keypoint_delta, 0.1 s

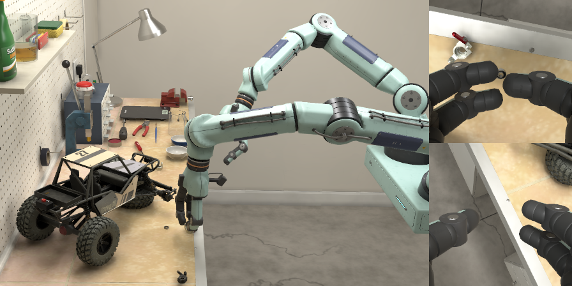R 46 722 1781, -40 79 -47, -88 -19 43, 45, tips 0 -35 177, 15 32 178, -15 33 178. L -38 807 1460, -12 99 0, 30 4 -95, 2, tips 0 14 159, 15 -11 161, -15 -9 160. Camera 860, 2 36 93, 100 -4 0

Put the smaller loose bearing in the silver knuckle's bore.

R500500500504501499496499502t500500500i500500500m500500500 L498501538498500504501501495t500498499i500503499m500500500
